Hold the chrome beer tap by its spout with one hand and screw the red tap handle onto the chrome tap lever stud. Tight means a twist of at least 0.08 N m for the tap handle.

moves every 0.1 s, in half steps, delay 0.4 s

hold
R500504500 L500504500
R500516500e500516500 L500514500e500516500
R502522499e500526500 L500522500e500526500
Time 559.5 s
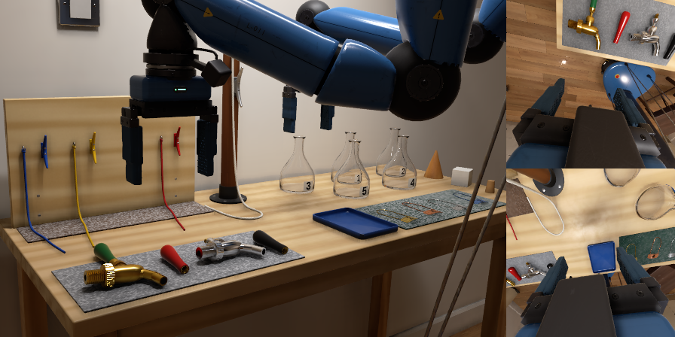C513 R531546543500600500582500557094e600494503 L474545426500600500582500557094e550510416

R502518499e500524500 L500518500e500522500
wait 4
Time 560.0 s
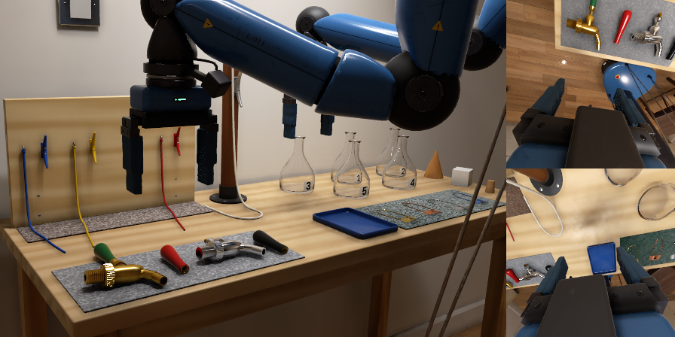C513 R531549543500600500582500557094e600497503 L474549426500600500582500557094e550513416

hold
R494502487493494507461 L500508512500500500460
R491502473484490512500 L500514523500502500460
R489502462479486515500 L499520533500502500460
R488502453476484519500 L500524542500502500500
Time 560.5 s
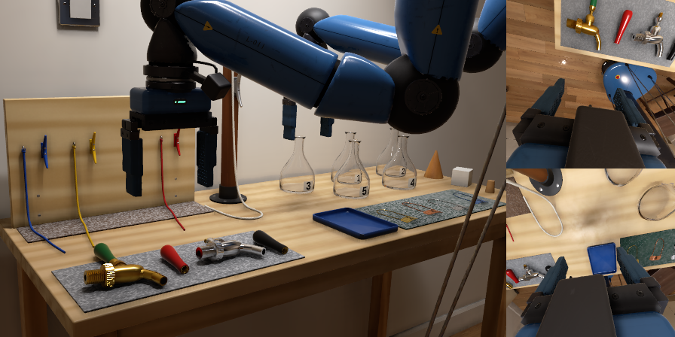C513 R531549543500600500582500557094e600498503 L474549426500600500582500557094e550514416

R489504451475482520500 L498526546
R486504450475482520500 L498526546500502500460
R486502450475482520500 L498526546
R488502449472482519500 L498528543503502501500
R488502449472482519500 L498528543503504501500
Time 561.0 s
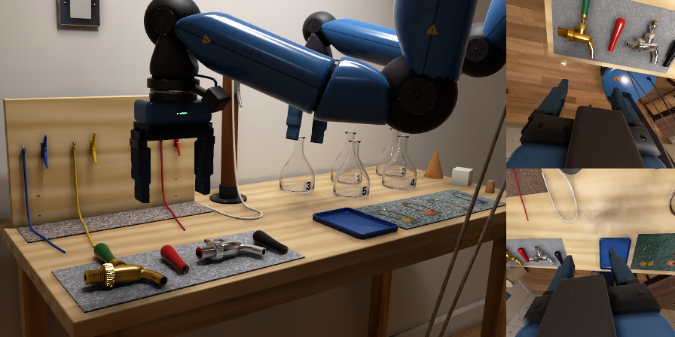C513 R528550534488598482573521565059e603500503 L474554435500600499583500556075e549514417

R488500449475484520500 L497530542
R489500451475484520500 L499534540500502500500
R489500451475482520500 L500536538500502500500
R489498451475482520500 L498538532
R489498451475482520500 L498542527501502502500
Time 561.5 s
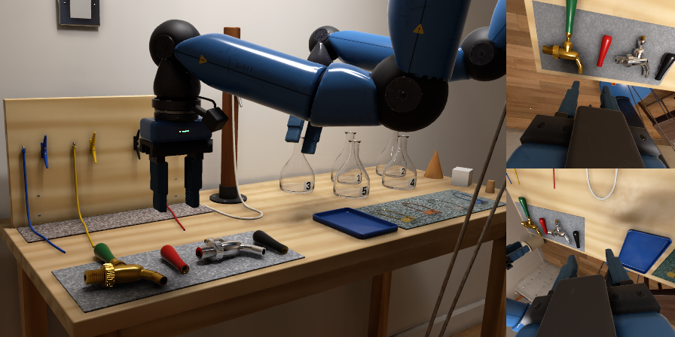C513 R524551520476586456555550567055e606502502 L473562447500600500584500554042e547514419

R491498459475484520500 L500538519
R494496466474484518500 L500530512502502499500
R497496476477486516500 L500522507502504499500
R498496485484488512500 L499514503
R500498493493494507500 L501506502
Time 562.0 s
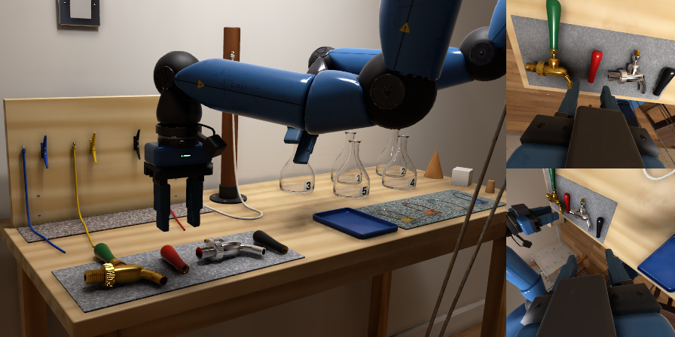C513 R521551506470568433533573560055e606502502 L472573456500600499585501553042e545513421

hold
hold
R500498500500500500500
hold
hold
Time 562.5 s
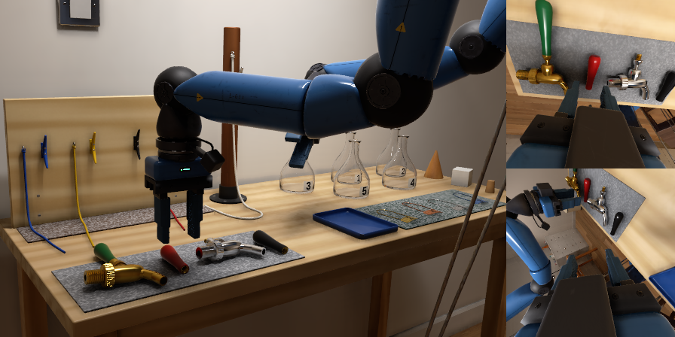C513 R520550502471553421518585550055e602499505 L472578458500600500586500551042e544513422

hold
L499508498500500500489
L500518496
L500528496
L501534497
L500536500
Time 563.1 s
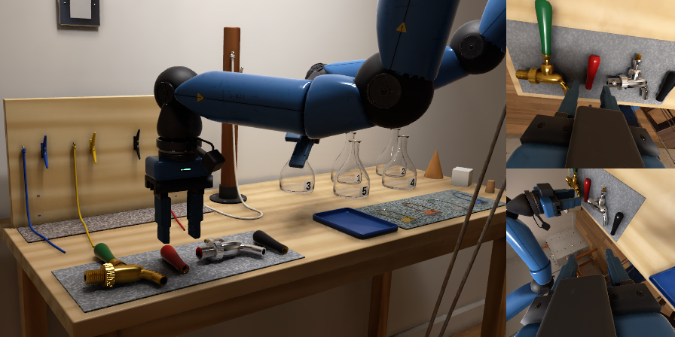C513 R520550502471553420518585550055e602499505 L472578457500600500586500551042e544513422

L500536500
L502528499
L502518499
hold
L500502500
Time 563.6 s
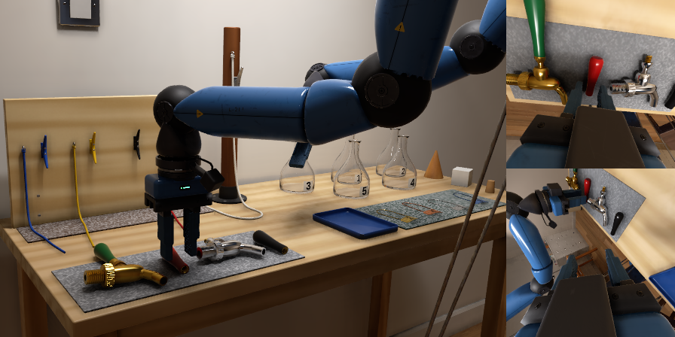C513 R520550502471553421518585550055e602499505 L472586457500600500586500551031e543513422

hold
hold
hold
L500498500498500501469
hold
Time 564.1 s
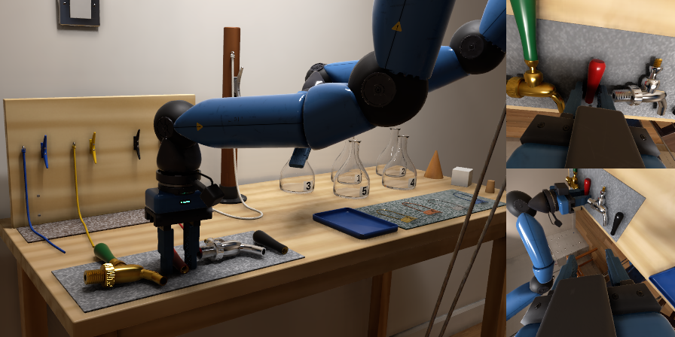C513 R521550502471553421518585550055e602499505 L472591457500600500586500551031e542513422

L502500499500500500500
hold
hold
hold
L500490500
L500474500
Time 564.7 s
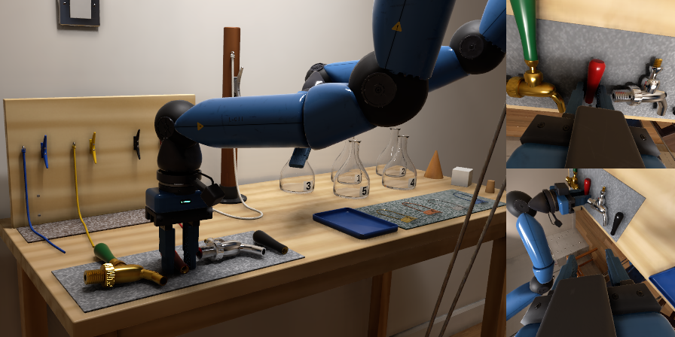C513 R520550502471553421518585550055e602499505 L473590457500600500586500551020e542513422

L501456502503506501500
L505442504507514500500
L514436512513522502500
L530442522517528501500
L545456531519530500500
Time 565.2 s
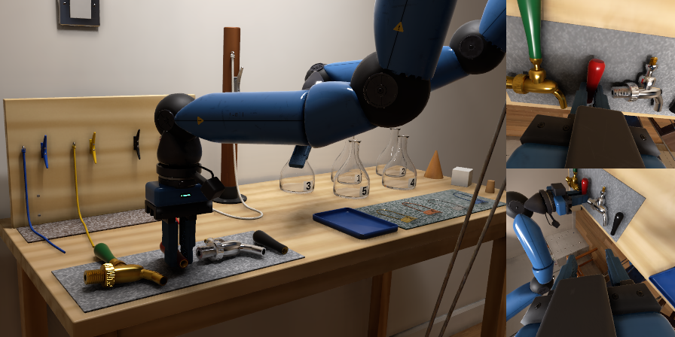C513 R520550502471553421518585550055e602499505 L472587457500600500586500551016e543513422

L553470538519530500500
L557476540517532501500
L558480542517532501500
L560482541519530500500
L562482540520530502500
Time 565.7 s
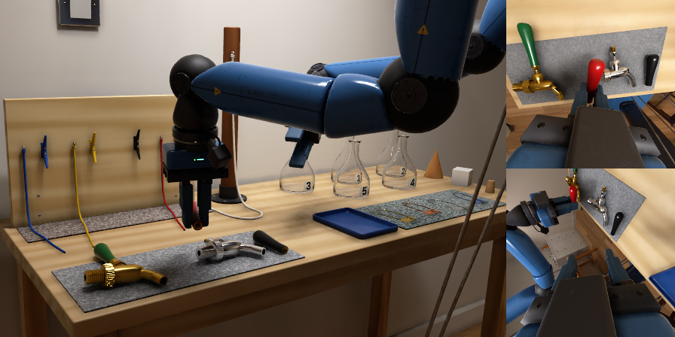C513 R520550502471553420518585550055e602499505 L480572462500599514596496529016e550514418

L561480538520532502500
L559480539519532500500
L560480541519530500500
L560480541519530500500
L555478544517528501500
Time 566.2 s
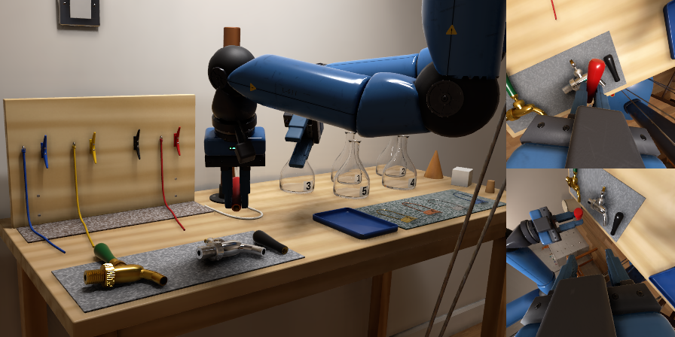C513 R520550502471553420518585550055e602499505 L497567474504595530600496499016e560514413

L549476550514522501500
L540474550510516501500
L527476549
L519480542
L513484532
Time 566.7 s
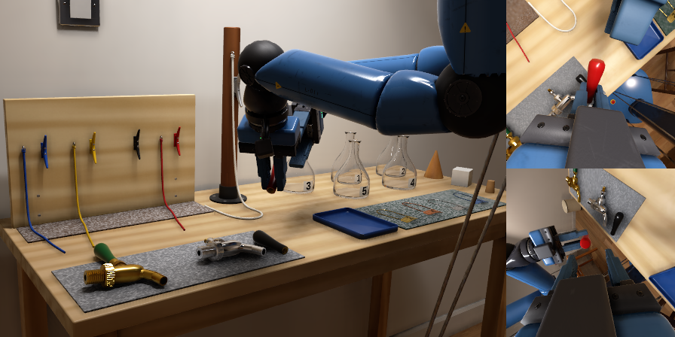C513 R520550502471553421518585550055e602499505 L512561485513590542596500471016e565514408

L508488521
hold
L500500500502500499500
hold
L500500500
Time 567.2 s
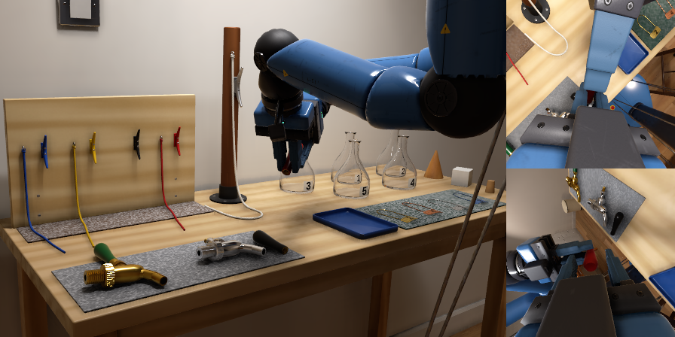C513 R520550502471553421518585550055e602499505 L519556497515588544594501466016e561514410

hold
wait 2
R502500499498502501460
R502498499499502503460
R500498500501502502460
hold
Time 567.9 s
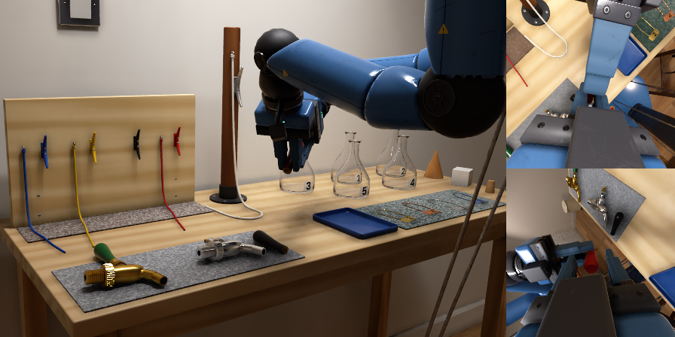C513 R520550502471553421518585550055e602499505 L519555497516588545594501466016e561514410

hold
R502500499500500500460
hold
hold
hold
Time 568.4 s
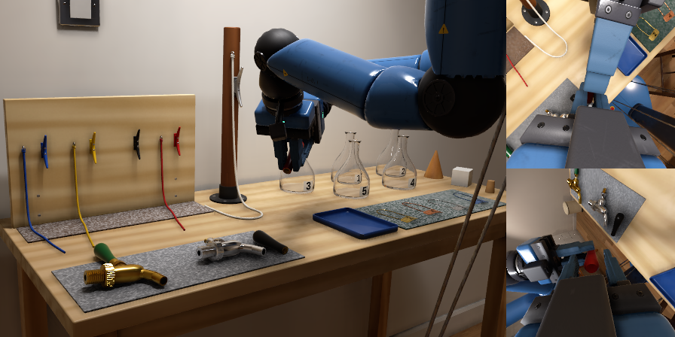C513 R520550502469553421518585550041e603500505 L519555497515588545594501466016e561514410

hold
hold
L500498500500500500518
hold
hold
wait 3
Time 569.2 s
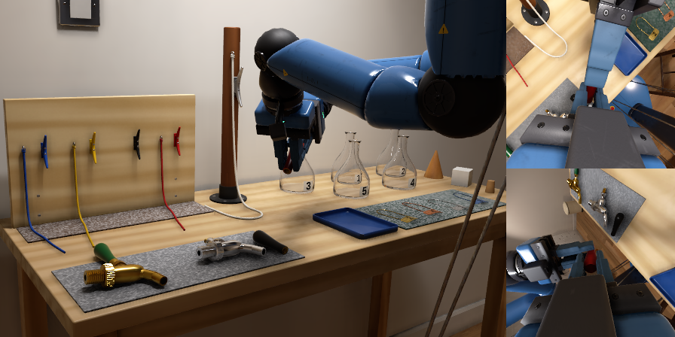C513 R521550502469553421518585550023e603500505 L519555497516588545594501466016e561514410

L498506492
L491516477
L486522466497494499500
L485526460493484497500
L484524463491474496500
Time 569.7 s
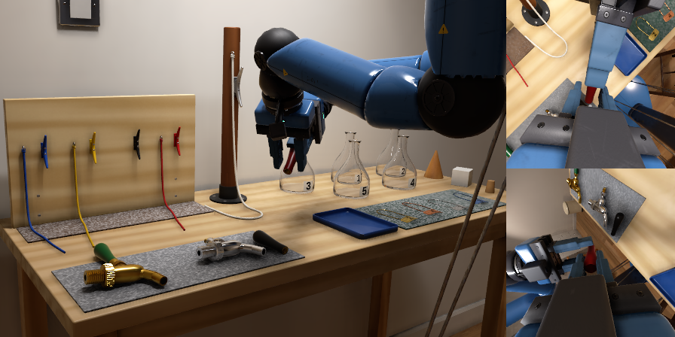C513 R521550501469553421518585550023e603500505 L519555497515588545594501466034e561514410

L484522474488468496500
R500500500506488517500 L485518483488466496500
R500500500519468547500 L487518487488466496500
R500500500526456566500 L487518487486466497500
R500500500528452572500 L488518484486466497500
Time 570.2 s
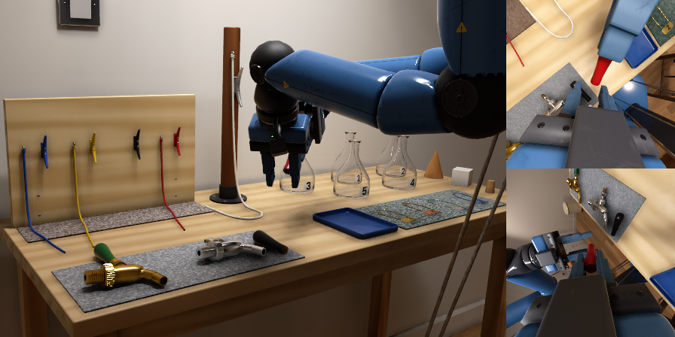C513 R521550501469553421518585550023e603500505 L515562488512590542598497480034e565513407

R500500500529452574500 L488518484488466496500
R500500500529452574500 L486518485488466496500
R500500500523462556500 L487518487488464496500
R500498500511482526500 L489518486487464494500
L488518484487466494500
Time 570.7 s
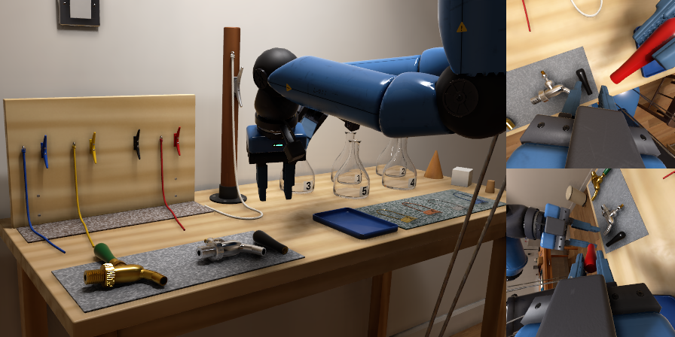C513 R521550502469553421458567561023e603500505 L511567484503594533599492513034e565513407

L488518484488466496500
R500500500500500500500 L488518484488466496500
L489516486486466497500
L489516486486466497500
L491518485487466494500
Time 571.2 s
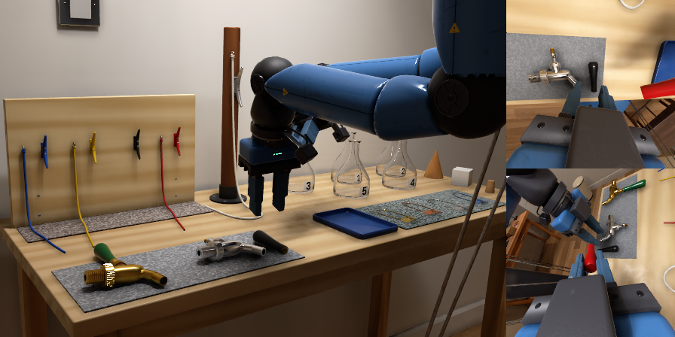C513 R521550502469553421427540555023e603500505 L508572480499598522588491546034e563514408

L491516485487466494500
L493512488488466496500
L497508490488468496500
L496504493491474496500
L498502497495484499500
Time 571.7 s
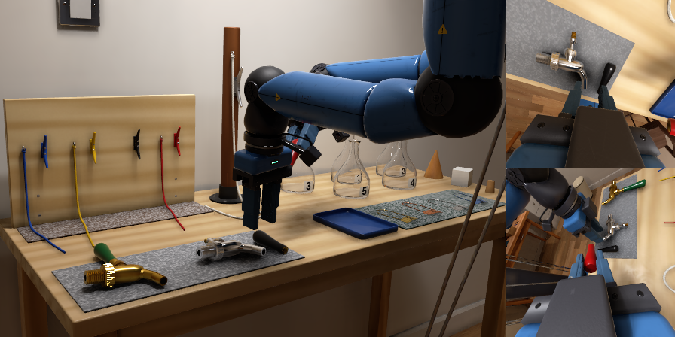C513 R521550502469553421427540555023e603500505 L505577476498600509568495573034e560514411

L501500497497492499500
L502500499
hold
hold
hold
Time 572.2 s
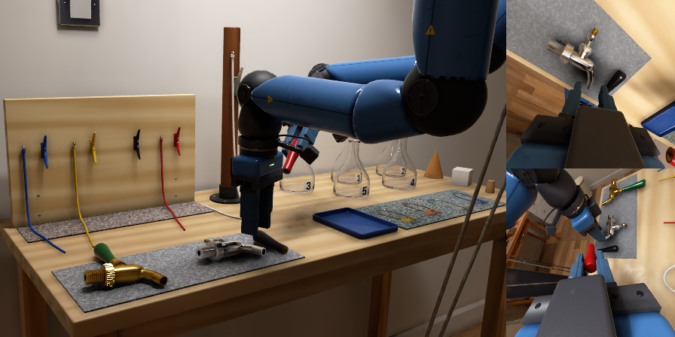C513 R520550502469553421427540555023e603500505 L503579474500600500549500587034e557514414

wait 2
L500508500500500500495
L500516500
L499524498
L499530498500502500500
L500532500
L500530500
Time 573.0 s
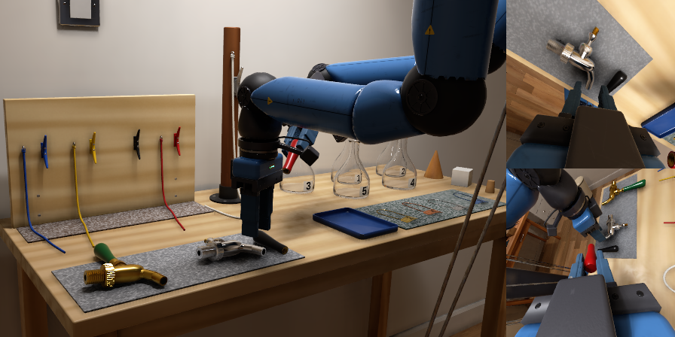C513 R521550502469553421427540555023e603500505 L504580474500600500548500588034e557514415

L500524500
L500516500
L500508500
hold
hold
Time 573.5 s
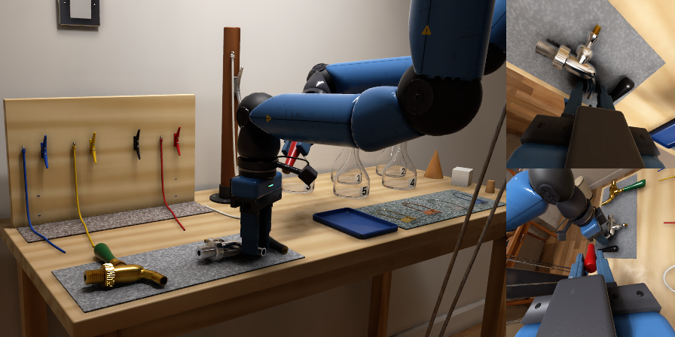C513 R520550502469553421427540555023e603500505 L503589473500600500549500587029e556514416

L502500499500500500471
hold
hold
hold
hold
hold
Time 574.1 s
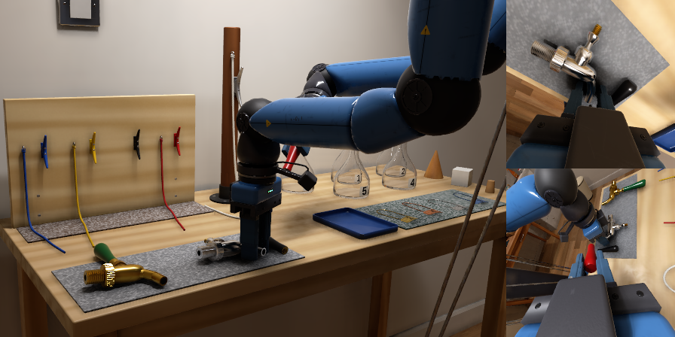C513 R520550502469553421427540555023e603500505 L503590473500600500549500587028e556514416

L500500500503500501500
L500498500510502501500
L502496499518504498500
L503496493522510498500
L504496488525518499500
L506494482525524499500
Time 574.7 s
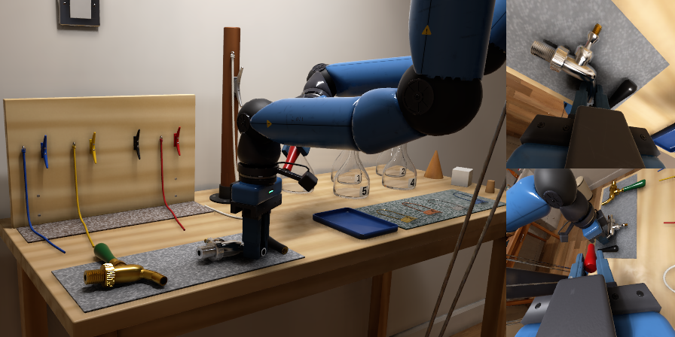C513 R521550502469553421427540555023e603499505 L503590473500600501549499587016e556514416

L506494480521528499500
L505494478518530498500
L504494476517532497500
L502494476514532496500
L500494474514532496500
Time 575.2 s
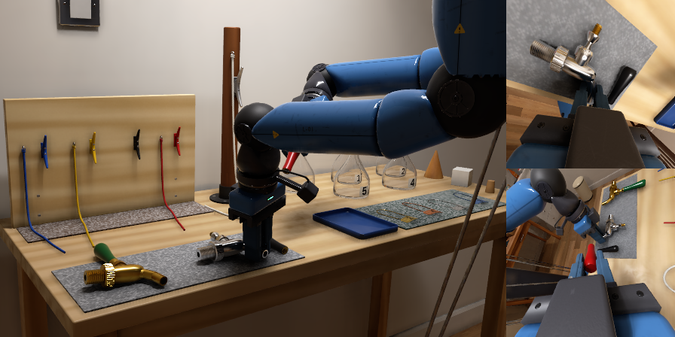C513 R520550502469553421427540555023e603500505 L505589470504597523562480576016e563514410

R498504492501502502500 L499494475513532494500
R492510484501506502500 L498496473511532495500
R488514477501508502500 L496496474511534495500
R484516474502508503500 L493496474510534494500
R482518471502508503500 L492496475509532492500
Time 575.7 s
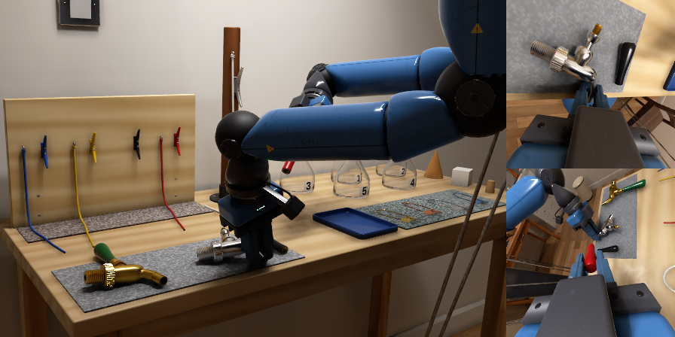C513 R520550501469553421427540555023e603500505 L505588464517592535580467550016e566514411

R481520469502508503500 L490496476509532492500
R482520471502508503500 L490496476507534493500
R484518470502508503500 L487496475507534493500
R484518470502508503500 L485496476508532490500
R484520470502508503500 L485494479508532490500
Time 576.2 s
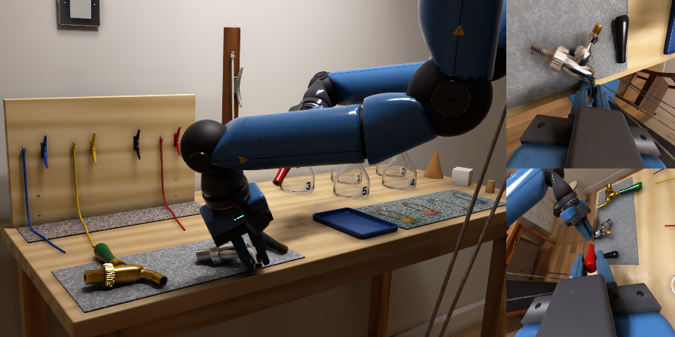C513 R516555494462553424430537561023e605502501 L504587457534587536589457519016e559514415

R484520470500508504500 L483494480506534491500
R484518470500508504500 L481494481505534490500
R483518473502510503500 L480494482504532488500
R483518473502510503500 L478494483504532488500
R485516476501508502500 L478496483504532488500
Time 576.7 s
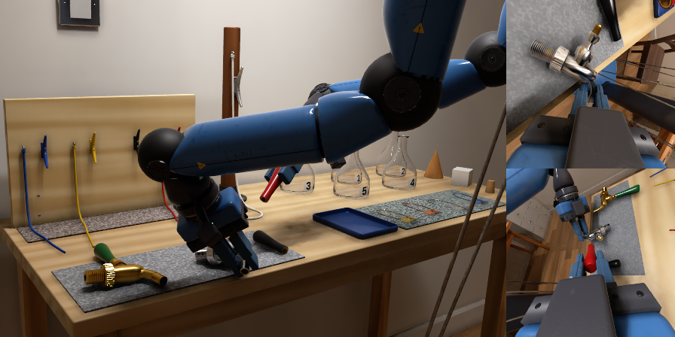C513 R511561486455554428434534567023e606504496 L500587450552581528585450487016e545514418

R489512481501508502500 L477496486504532488500
R493508488502506503500 L482496490504526491500
R495504491502504503500 L487496494501518495500
L493496497501510497500
R502500499500502500500
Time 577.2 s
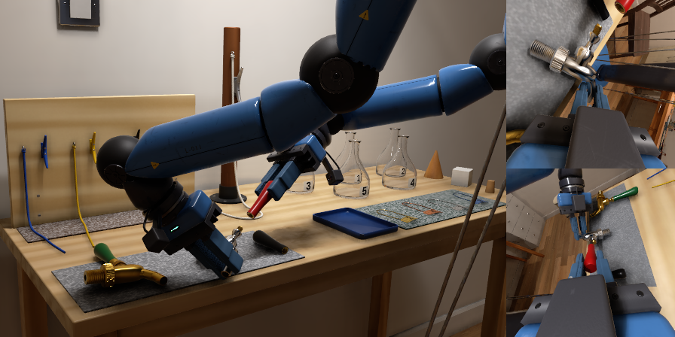C513 R507566479448553433438531572023e607505492 L494586445568572513570442459016e527509422

hold
hold
hold
hold
hold
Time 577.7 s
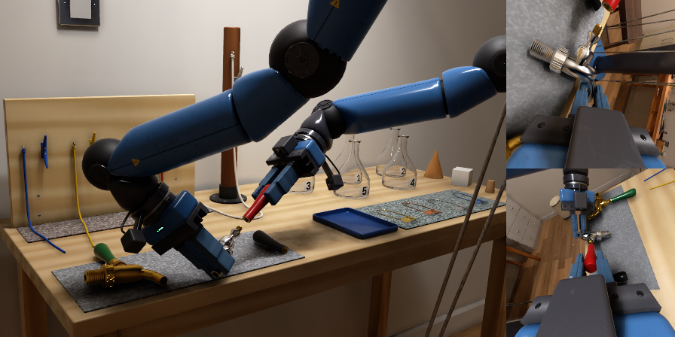C513 R506567477445553435440530575023e608506490 L492585444572569505562439451016e517505425

R498500497
R496504493498500501500
R497506490
R495508489498498501500
R494508490
R493506493
R495504496
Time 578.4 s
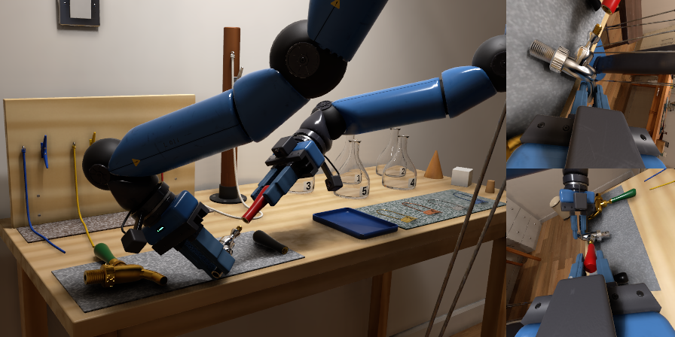C513 R505567477445552435440530575023e607505490 L492585444572569505562439451016e517505425

R497502495
R497502495
hold
hold
hold
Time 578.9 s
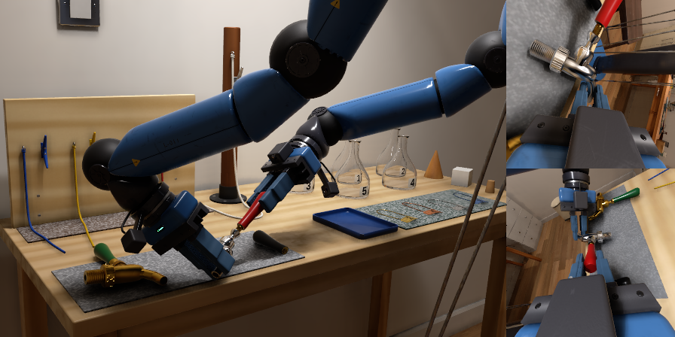C513 R504569474445552434440530574023e604504491 L492585444572569505562439451016e517505425

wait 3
R499502498476524472500
R499502498453546442500
R499502498445552433500
R499502498444552431500
R499502498444554431500
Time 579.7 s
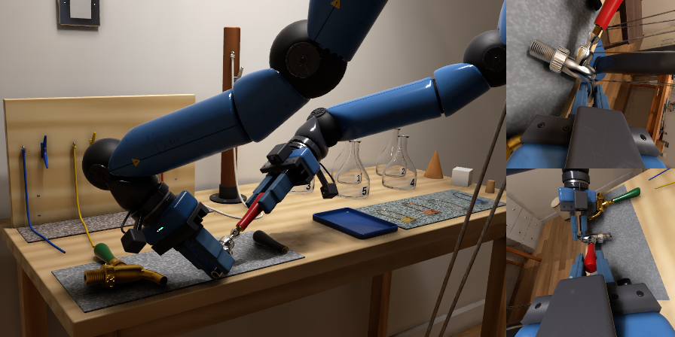C513 R503570474445552434442534574023e604504491 L492585444572570505562439451016e517505425

R499502498444554431500
R499502498446552430500
R499502498446552430500
R501502497444554431500
R501504497444554431500
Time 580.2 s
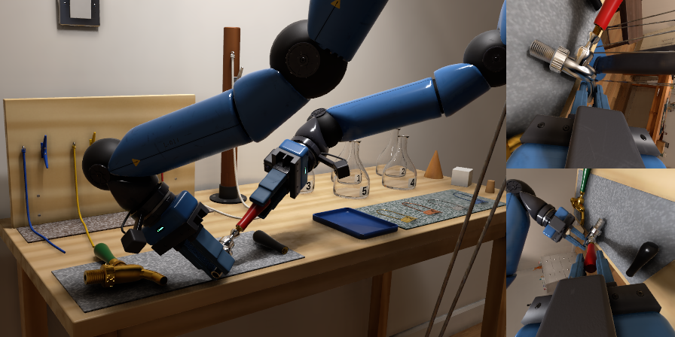C513 R503570474445551434516584552023e604504491 L492585444572570505562439451016e517505425

R501504497444552431500
R501504497444552431500
R500502496443552429500
R500502496443552429500
R501502495444552431500
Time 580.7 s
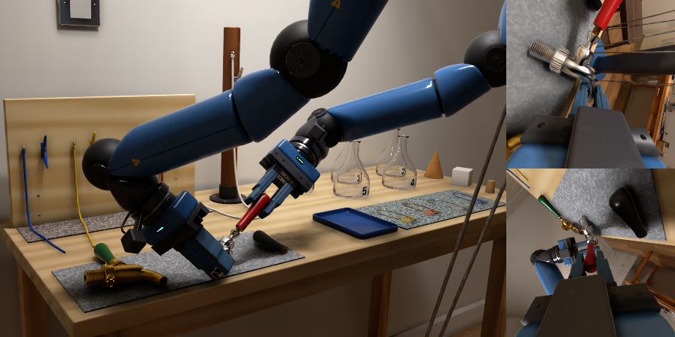C513 R503570474444551434577562484023e604504490 L492585444572570505562439451016e517505425

R501504495444552431500
R501502495442550432500
R501502495442552432500
R501502495442552432500
R500502496442552432500
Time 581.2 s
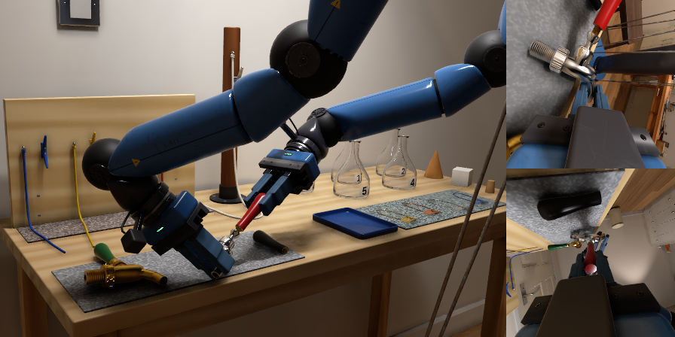C513 R503570474444552435569486429023e604504490 L492585444572570505562439451016e517505425

R500502496442552432500
R500502496445548437500
R500500496466530460500
R499500494486510485500
hold
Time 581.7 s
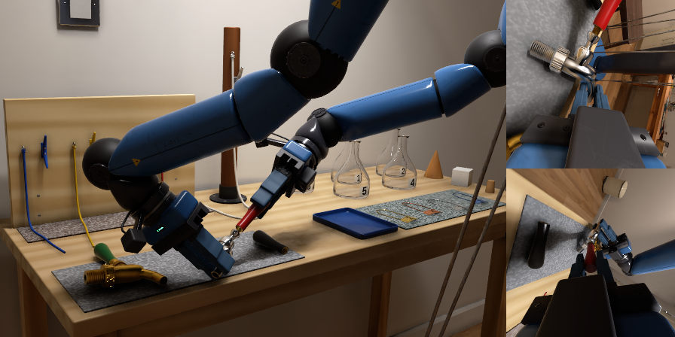C513 R503570474444552435501422437023e604504490 L492585444572570505562439451016e517505425

hold
R501500495500500500517
hold
hold
hold
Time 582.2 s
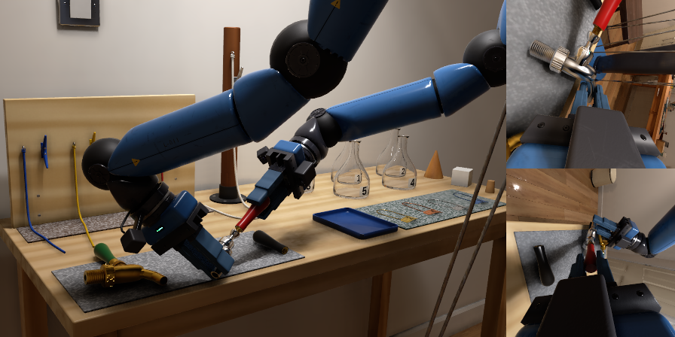C513 R503570474445552435471415456023e604503490 L492585444572570505562439451016e517505425

hold
hold
R500500500503494505500
R500500500525474529500
R500498500549456557500
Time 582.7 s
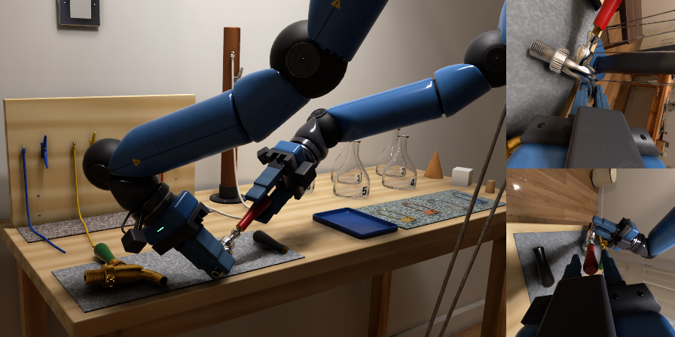C513 R503570473445552435471415456040e604504490 L492585444572569505562439451016e517505425

R500498500559446570500
R502500499560444571500
R502498499560442571500
R503500501560442571500
R501500502561444573500
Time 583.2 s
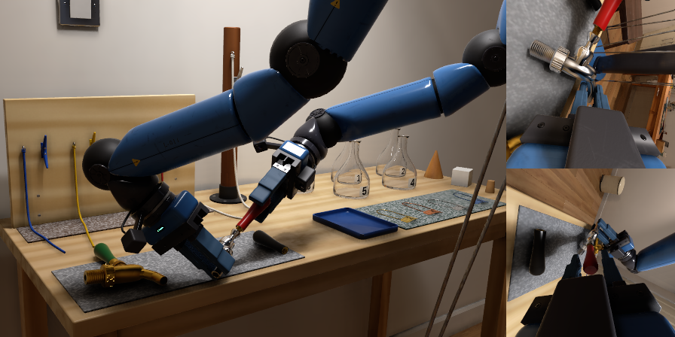C513 R503570473445552435508425434040e603503490 L492585444572569505562439451016e517505425

R500500500561444573500
R499498498562444570500
R500498500562444570500
R502500499560444571500
R502500499560442571500
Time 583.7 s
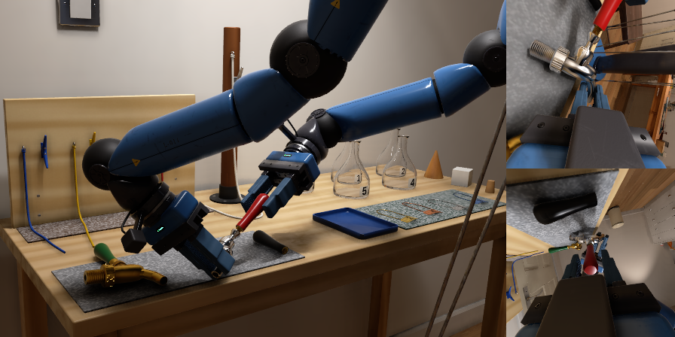C513 R503570473445552435576499435040e604504490 L492585444572569505562439451016e517505425

R502500499562442570500
R500498500560444571500
R500500500560444571500
R501500502560444571500
R502498499562442570500
